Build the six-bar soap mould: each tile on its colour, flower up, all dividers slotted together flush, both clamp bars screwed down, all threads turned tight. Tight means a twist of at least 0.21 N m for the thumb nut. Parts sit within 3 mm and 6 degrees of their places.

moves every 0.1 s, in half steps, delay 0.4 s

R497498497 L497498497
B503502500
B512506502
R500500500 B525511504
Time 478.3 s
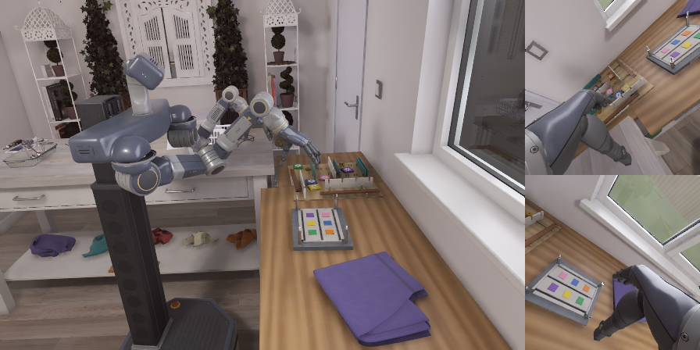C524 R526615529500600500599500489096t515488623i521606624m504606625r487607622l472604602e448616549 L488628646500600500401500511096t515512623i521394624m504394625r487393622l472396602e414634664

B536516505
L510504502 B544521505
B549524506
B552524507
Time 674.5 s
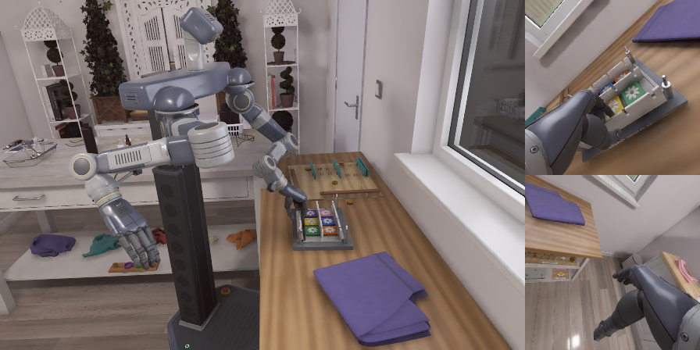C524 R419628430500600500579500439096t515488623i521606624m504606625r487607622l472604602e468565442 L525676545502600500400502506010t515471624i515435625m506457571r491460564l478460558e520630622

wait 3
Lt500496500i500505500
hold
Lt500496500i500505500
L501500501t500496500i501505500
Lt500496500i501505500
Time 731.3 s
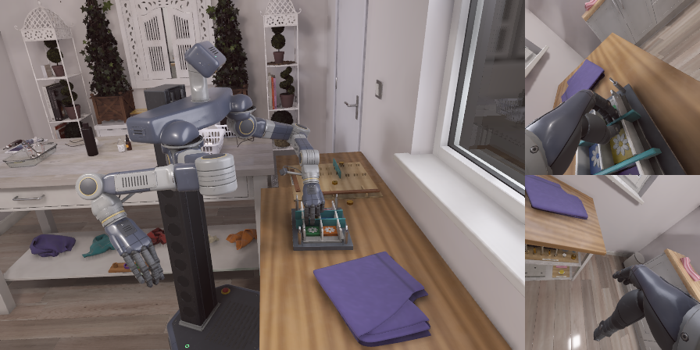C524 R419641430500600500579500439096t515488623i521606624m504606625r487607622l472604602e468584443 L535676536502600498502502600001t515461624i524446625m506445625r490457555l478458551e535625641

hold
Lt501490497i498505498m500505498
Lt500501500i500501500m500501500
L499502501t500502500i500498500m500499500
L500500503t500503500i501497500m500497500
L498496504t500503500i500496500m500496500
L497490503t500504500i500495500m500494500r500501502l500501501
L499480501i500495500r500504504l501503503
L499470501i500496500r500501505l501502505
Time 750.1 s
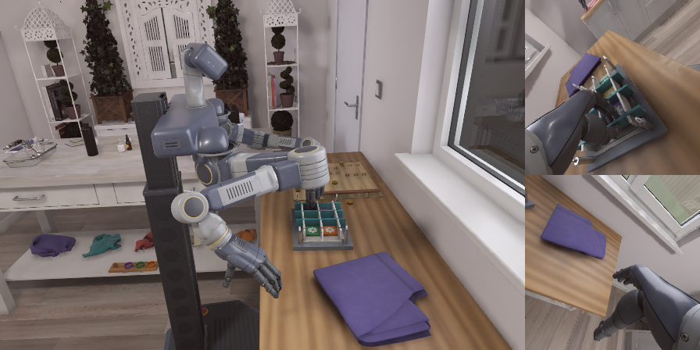C524 R487641411500600500599500486096t515488623i521606624m504606625r487607622l472604602e524584446 L540675568502600497504503600010t515465624i524440625m507440625r490457556l478458551e488630647

L505466550500484500500r500501505l501501504
L511474587500468500500r500501504l501501504
L512486608500458500500r500500502e427498539
L514498617501454501500r500500501e426496535
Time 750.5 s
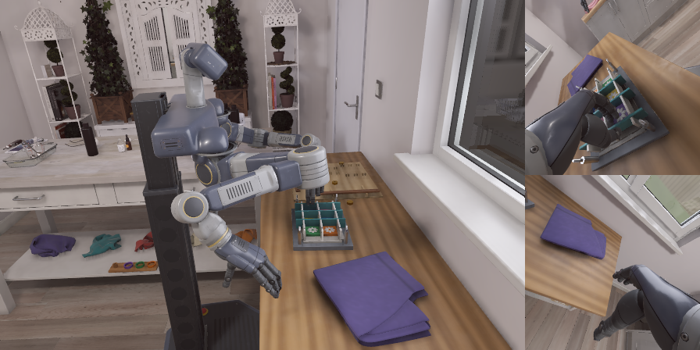C524 R487641410500600500599500486096t515488623i521606624m504606625r487607622l472604602e524584446 L540670568502600497504503600015t515468624i524438625m507438625r490459561l478460555e488628648

L516502618501454501500e429500526
L516504618501454501500e435500521
L514504617501454501500e441498516
L516504615500454500500e448496512
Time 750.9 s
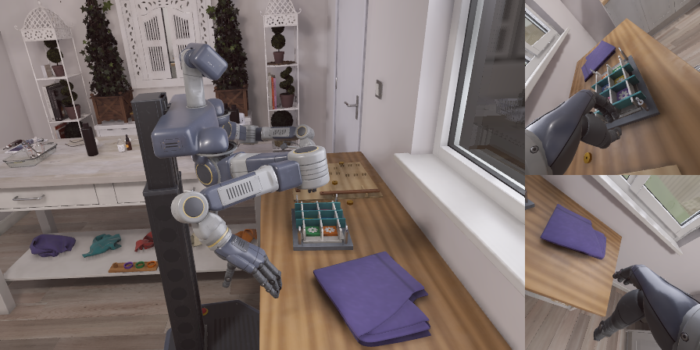C524 R487641411500600500599500486096t515488623i521606624m504606625r487607622l472604602e524584446 L543666588502600498479502598015t515468624i524438625m507438625r490460565l479461559e478626655

L516504615500454500500e459496508
L514504617501454501500e466496507
L516504618503454500500e476494506
L517504617503454500500e483492505
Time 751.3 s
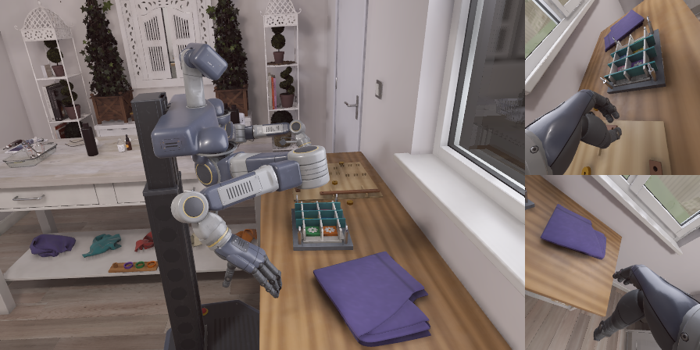C524 R487641411500600500599500486096t515488623i521606624m504606625r487607622l472604602e524584446 L547667614502600499446502584015t515468624i524438625m507438625r490460566l479461559e463625660

L516502615500454500500e490492504
L514504614500454500500e497492503
L514504617501454501500e506490503
L514504614501454501500e511486503
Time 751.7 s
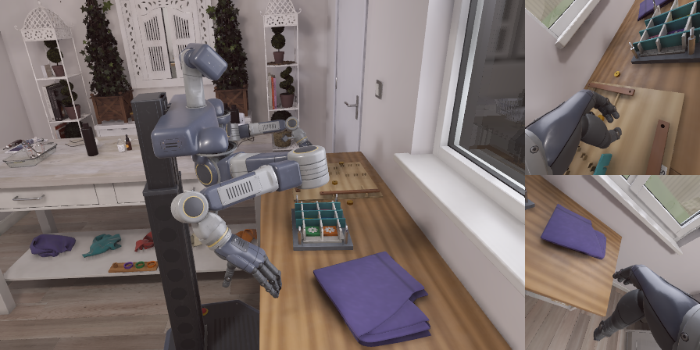C524 R487641411500600500599500486096t515488623i521606624m504606625r487607622l472604602e524585446 L550668640501600500420501560015t515468624i524438625m507438625r490460566l479461559e455624662

L513506604501458499500e517488504
L513508591501464499500
L509510570500472500500
L506512546501480501500
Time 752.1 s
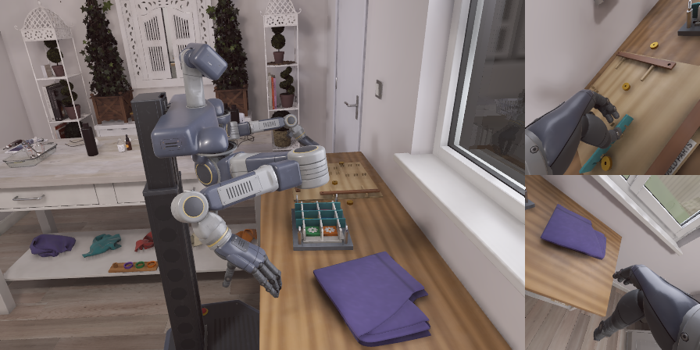C524 R487641411500600500599500486096t515488623i521606624m504606625r487607622l472604602e524584446 L554669666500600500404500528015t515468624i524438625m507438625r490460566l479461559e454622662

L503510524503490500500
L500506508
hold
hold
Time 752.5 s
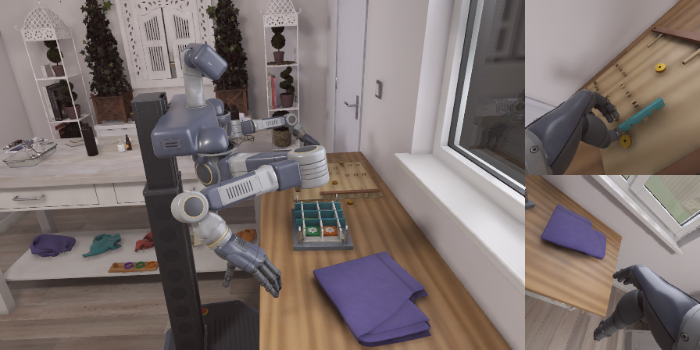C524 R487641411500600500599500486096t515488623i521606624m504606625r487607622l472604602e524584446 L557671684500600499400500503015t515468624i524438625m507438625r490460566l479461559e458621662

hold
hold
hold
L499498496
hold
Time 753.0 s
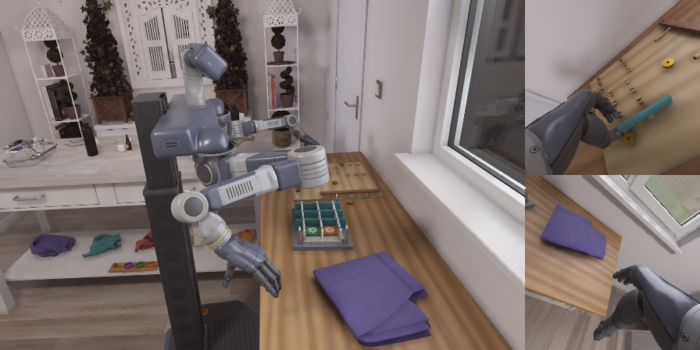C524 R487641411500600500599500486096t515488623i521606624m504606625r487607622l472604602e524584446 L557673687500600500400500500015t515468624i524438625m507438625r490460566l479461559e459621662

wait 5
L499504499
L497510500
L497516500499500499500
L499518501
L499520501
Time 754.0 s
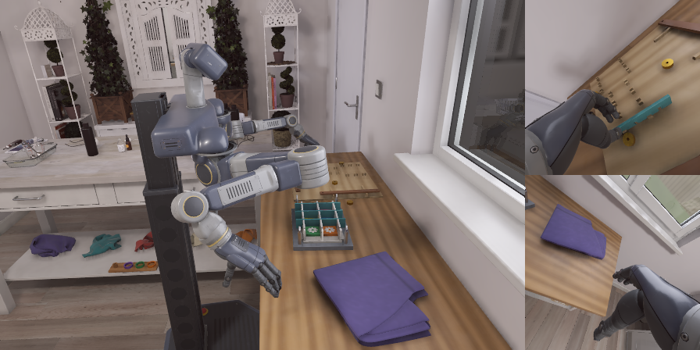C524 R487641411500600500599500486096t515488623i521606624m504606625r487607622l472604602e524584446 L557673686500600500400500501015t515468624i524438625m507438625r490460566l479461559e459621662

L499520499
L499516499
L499512499
L497508500e501498501
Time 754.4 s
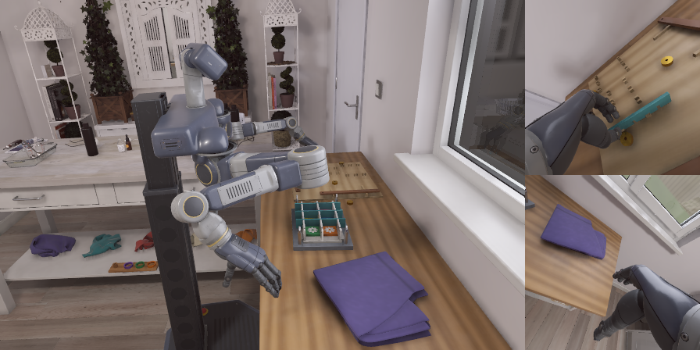C524 R487641411500600500599500486096t515488623i521606624m504606625r487607622l472604602e524584446 L557676686500600500400500500015t515468624i524438625m507438625r490460566l479461559e459623661

L497504500
hold
hold
hold
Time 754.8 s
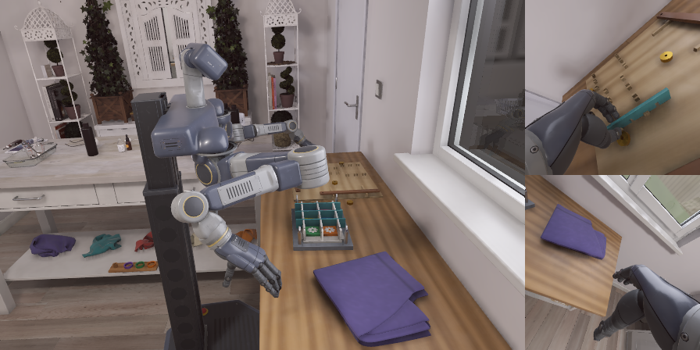C524 R487641411500600500599500486096t515488623i521606624m504606625r487607622l472604602e524584446 L557680686500600500400500501015t515468624i524438625m507438625r490460566l479461559e459625661

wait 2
Lt500496500i500504500m500505500
hold
Lt500496500m500505500
Lt500496500i500504500m500505500
Lt500496500i500504500m500505500
Lt500496500i500504500m500503500
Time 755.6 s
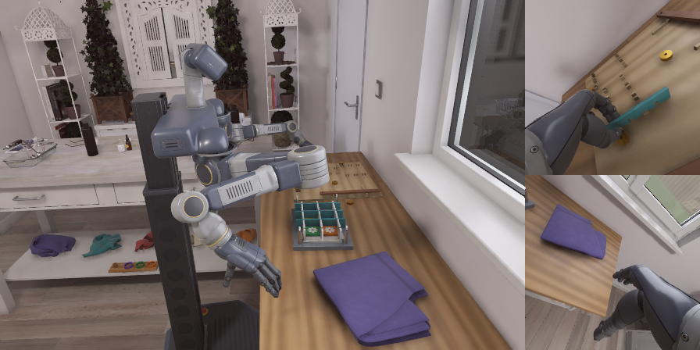C524 R487641411500600500599500486096t515488623i521606624m504606625r487607622l472604602e524585446 L557681686500600500400500500012t515467624i524440625m507440625r490460566l479461559e459625661

Lt500501500i500505500m500500499
Lt501495498i499502499m499504498
Lt501486495i498505498m499508497r500500498l500499498
Lt502478491i498507496m499510495r500500497l501500497
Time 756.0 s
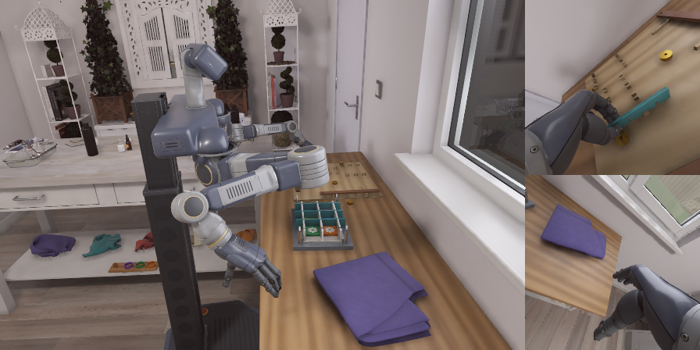C524 R487641411500600500599500486096t515488623i521606624m504606625r487607622l472604602e524585446 L557681686500600500400500500004t515463624i524444625m507445626r490460566l479461559e459625661

Lt502478491i498508496m499510495
Li498509496m499511494r500500497l501500497
Lt502480492r500500497
Ll500500498
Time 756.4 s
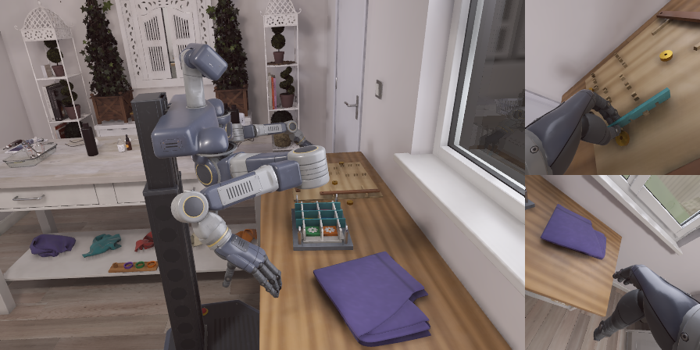C524 R487641411500600500599500486096t515488623i521606624m504606625r487607622l472604602e524585446 L557681686500600500400500501002t515463624i523445625m506446625r490460565l479461559e459625661

Lr500500497l500500498
L497496500
L497490500r499499497l500499498
L499476499
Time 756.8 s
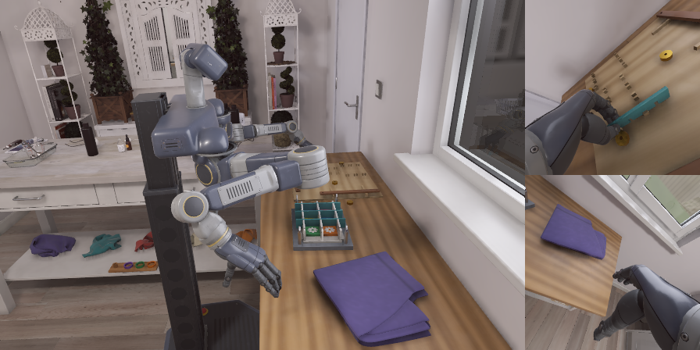C524 R487641411500600500599500486096t515488623i521606624m504606625r487607622l472604602e524585446 L557681686500600500400500501001t515461624i523445625m507446625r491460561l479461555e459625661

L499462499
L496442484500504500500m499511495r500499499l500499499
L498422459500512500500
L498424429500520500500e488466511
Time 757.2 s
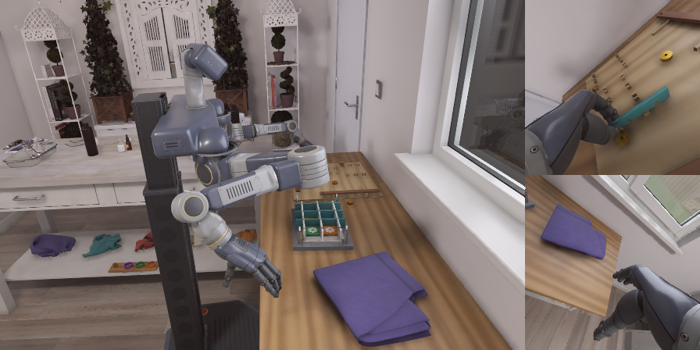C524 R487641411500600500599500486096t515488623i521606624m504606625r487607622l472604602e524585446 L557680686500600500400500501001t515461624i523445625m507446625r490460558l479460553e459625661

L496446401500528500500r500499499l500499499e491476508
L496468382500534500500e494494503
L494484378499536501500e501504499
L494490378499536501500e509504498
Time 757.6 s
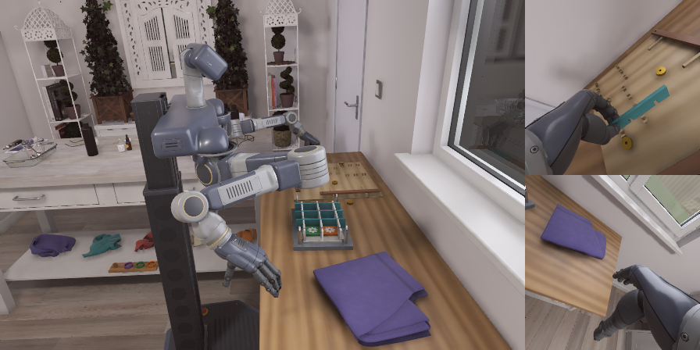C524 R487641411500600500599500486096t515488623i521606624m504606625r487607622l472604602e524585446 L557666680501600500400501507001t515461624i523445625m507446625r490459557l478459552e457620663

L495490375499534501500e517502498
L495490375499534501500e524500497
L495490375500536500500e533502494
L496490377500534500500e541502492
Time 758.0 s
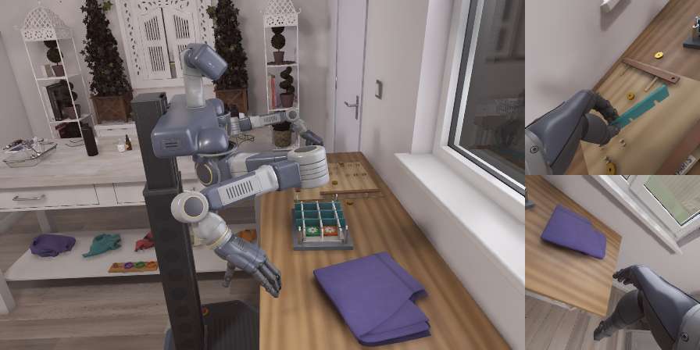C524 R487641411500600500599500486096t515488623i521606624m504606625r487607622l472604602e524584446 L556660651500600500406500535001t515461624i523445625m507446626r490458556l478458551e456617664

L494490378499534501500e549496491
L494490378499534501500e554494488
L494490378500534500500e565494482
L495490375500534500500e570494476
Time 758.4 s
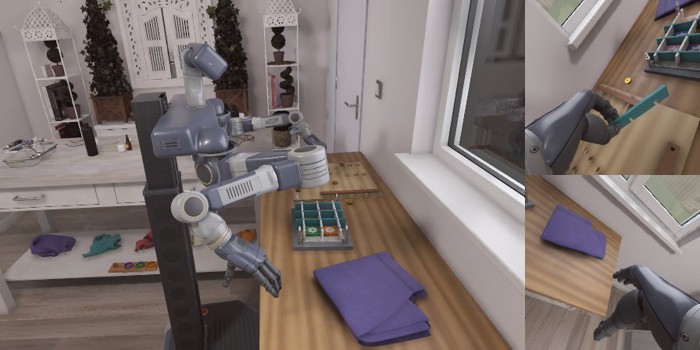C524 R487641411500600500599500486096t515488623i521606624m504606625r487607622l472604602e524584446 L555658627500600501417499556001t515461624i523445625m507446626r490458556l478458551e460617663

L493490376500536500500e575494470
L494490378500536500500e580492463
L494488378499534501500e580494454
L494490378499534501500e582494444
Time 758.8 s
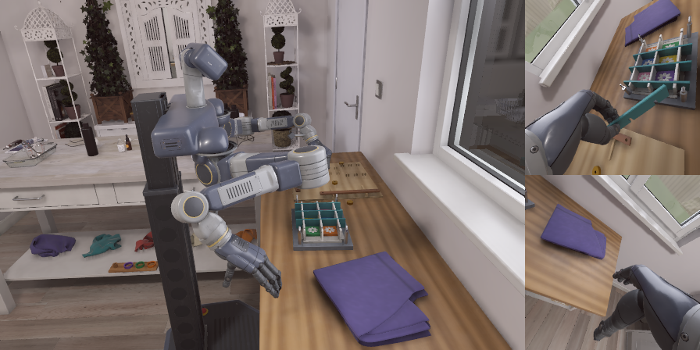C524 R487641411500600500599500486096t515488623i521606624m504606625r487607622l472604602e524584446 L555656600499600501434498575001t515461624i523445625m507446626r490458556l478458551e472616660

L494490378499534499500e579490439
L494490378499534499500e578490429
L494488378500534500500e576490417
L494492378500534500500e571494406
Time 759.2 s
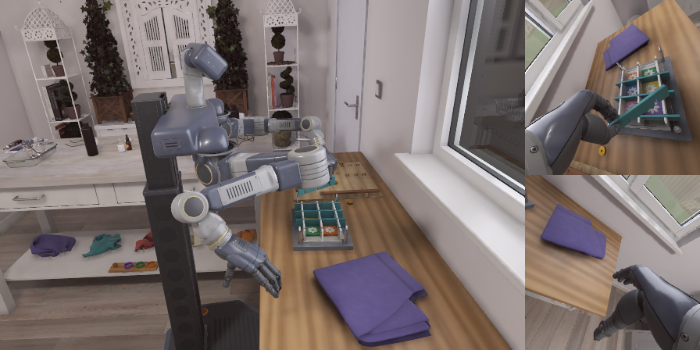C524 R487641411500600500599500486096t515488623i521606624m504606625r487607622l472604602e524584446 L554654572498600502457498590001t515461624i523445625m507446626r490458556l478458551e490614652

L494496378499534499500t501481492m498511494r500499499e563494400
L493510388499532499500e549504402
L494532408500528500500e532512414
L494546437500520500500
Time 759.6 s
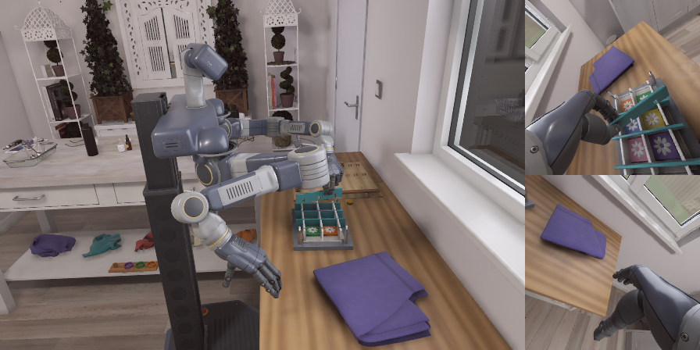C524 R487641410500600500599500486096t515488623i521606624m504606625r487607622l472604602e524584446 L553652545499600502483497598001t515461624i523445625m507446626r490458556l478458551e508612636

L496548469
L498536491
L497518500
L499506501
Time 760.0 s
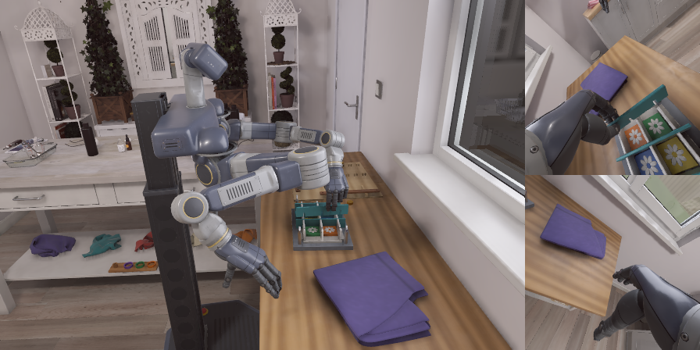C524 R487641410500600500599500486096t515488623i521606624m504606625r487607622l472604602e523584446 L552657522499600503506497600001t515461624i523445625m506446625r490457556l478458551e519612615

hold
hold
hold
L497498503
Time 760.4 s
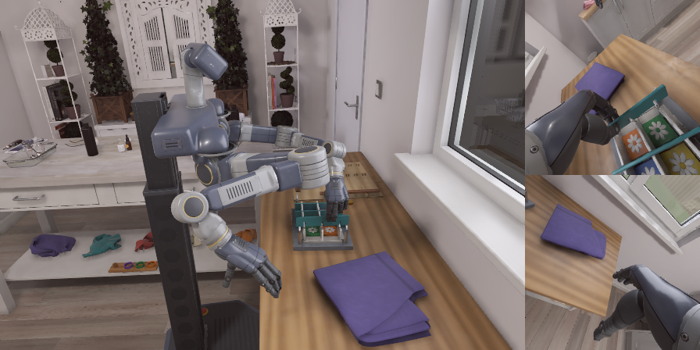C524 R487641411500600500599500486096t515488623i521606624m504606625r487607622l472604602e524584446 L552663519499600503507497600001t515461624i523445625m506446625r490457556l478458551e519616610

hold
Lt500481493
L496498504
hold
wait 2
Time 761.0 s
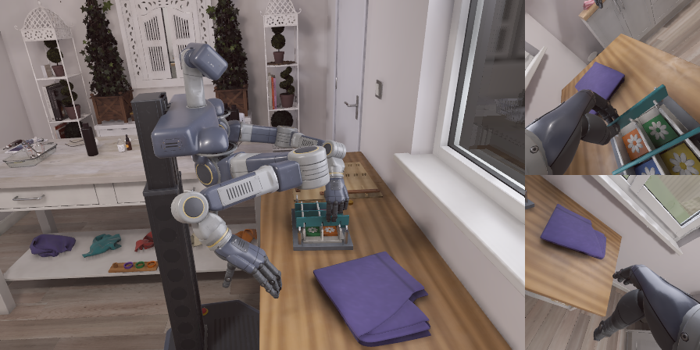C524 R487641410500600500599500486096t515488623i521606624m504606625r487607622l472604602e524584446 L552664519499600503507497600001t515461624i523445625m506446625r490457556l478458551e519616610

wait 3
L498502504497502500500
L498504504496504498500
L498506504494504500500
L498506504494504500500
L500506506497504500500
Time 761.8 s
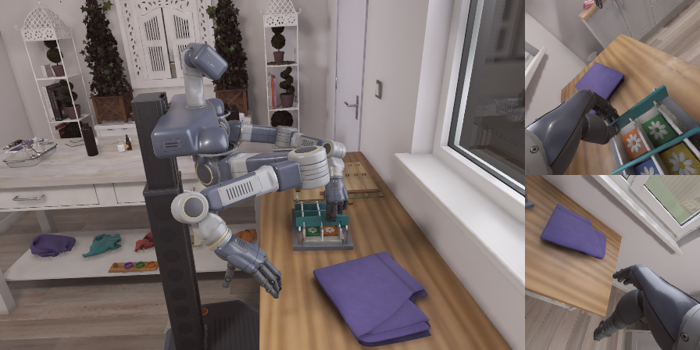C524 R487641410500600500599500486096t515488623i521606624m504606625r487607622l472604602e524584446 L552664519499600503508497600001t515461624i523445625m506446625r490457556l478458551e519617611

L498504504
L497504503
L497504500
L499506501
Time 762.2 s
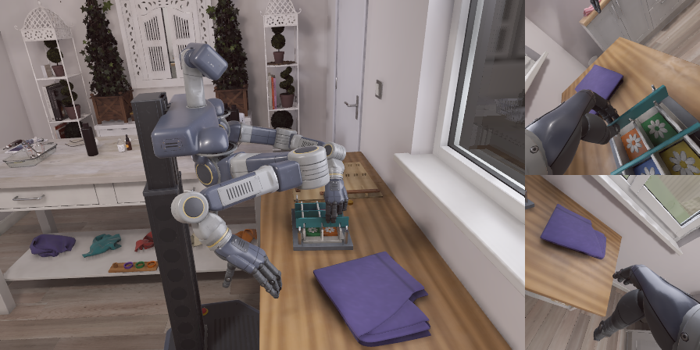C524 R487641410500600500599500486096t515488623i521606624m504606625r487607622l472604602e524584446 L552665520500600499511501599001t515461624i523445625m506446625r490457556l478458551e518619612

L499510501
L497510503
L497510503
L499510501
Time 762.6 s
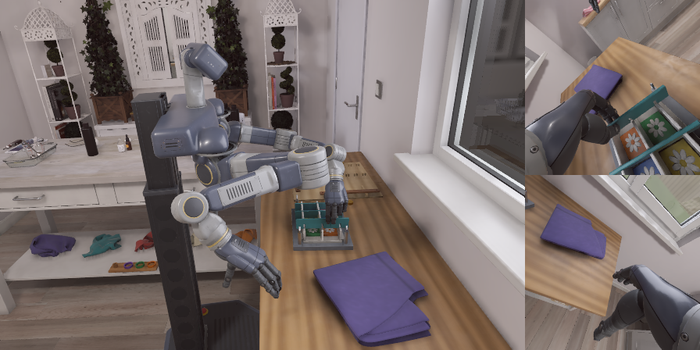C524 R487641410500600500599500486096t515488623i521606624m504606625r487607622l472604602e524584446 L552666520500600499511501599001t515461624i523445625m506446625r490457556l478458551e518620612

L499510501
L497508500
L499508501e500500500
L497510503
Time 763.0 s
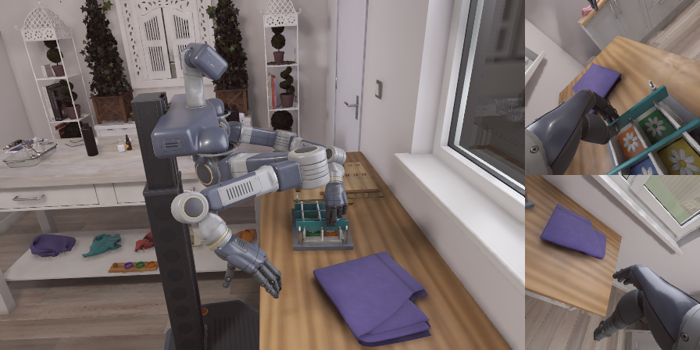C524 R487641410500600500599500486096t515488623i521606624m504606625r487607622l472604602e524584446 L552670520500600499511501599001t515461624i523445625m506446625r490457556l478458551e517622611

L497510503
L497510503
L499510501
L499510501t499481492
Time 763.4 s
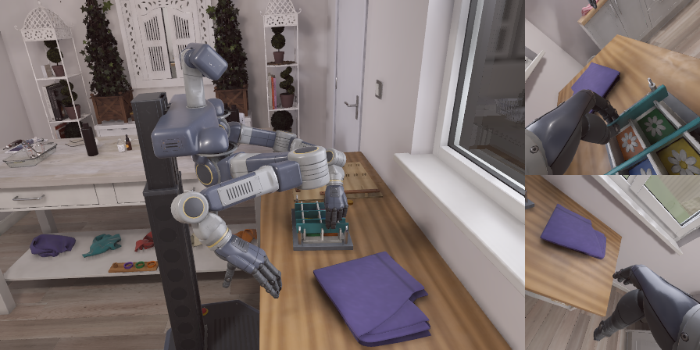C524 R487641410500600500599500486096t515488623i521606624m504606625r487607622l472604602e524584446 L552671520500600499511501599001t515461624i523445625m506446625r490457556l478458551e517622611

L499510501
L497508503
hold
L499500501
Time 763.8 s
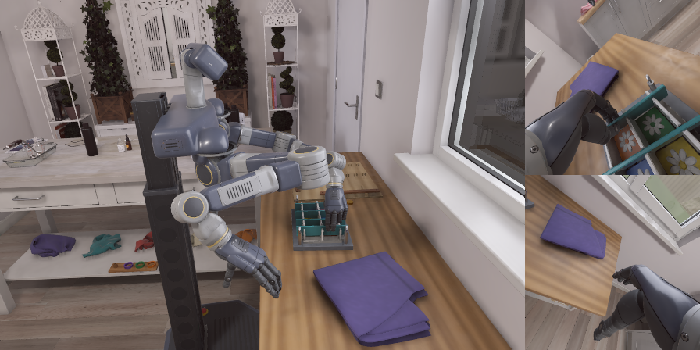C524 R487641410500600500599500486096t515488623i521606624m504606625r487607622l472604602e524584446 L552674520500600499511501599001t515461624i523445625m506446625r490457556l478458551e517623611

hold
hold
hold
hold
hold
